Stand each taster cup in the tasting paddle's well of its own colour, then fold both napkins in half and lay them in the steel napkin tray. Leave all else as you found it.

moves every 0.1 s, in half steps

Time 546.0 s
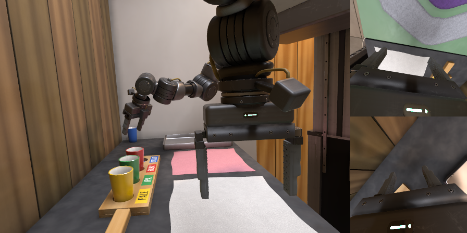C506 R449538466462587531561498579069e531498488 L520538319500600500400500505110e558444280

R478506610503518505500
R480504610503518505500
R480504610505518505500
R478504608505518505500
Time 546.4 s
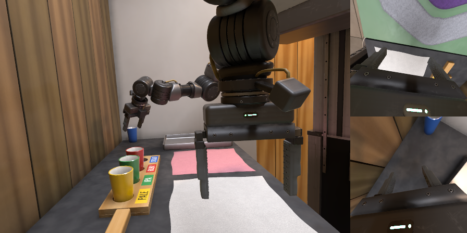C506 R444539488463585538570499571069e534498491 L520538319500600500400500505110e558444280

R478504608505518505500
R478504610505518505500
R478504610505518505500
R478504610503518505500
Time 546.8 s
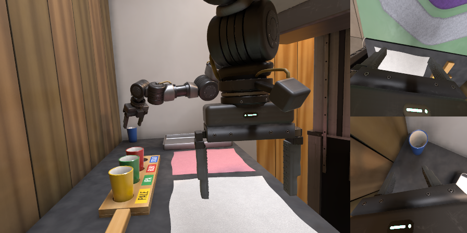C506 R440540511466583545579499562069e534498491 L520538319500600500400500505110e558444280

R479502604503518505500
R480502598505516505500
R486502571503512505500
R493502533502506502500
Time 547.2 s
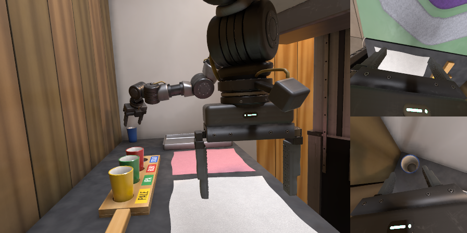C506 R437540528468581549585501553069e529495492 L520538319500600500400500505110e558444280

hold
R500500498
hold
R500502500
hold
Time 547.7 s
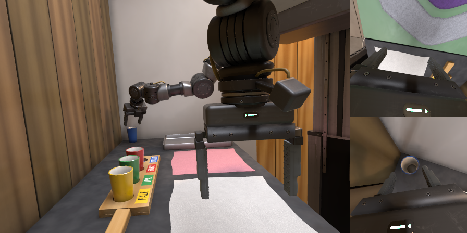C506 R437540528468581550585500553069e529495492 L520538319500600500400500505110e558444280

hold
R494516511500516500500
R489528522500530500500
R486536528500526500500
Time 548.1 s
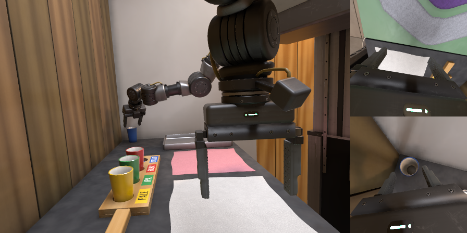C506 R436542530473581552589501545069e524493490 L520538319500600500400500505110e558444280

R486538528
R489540526
R491540527
R491538525
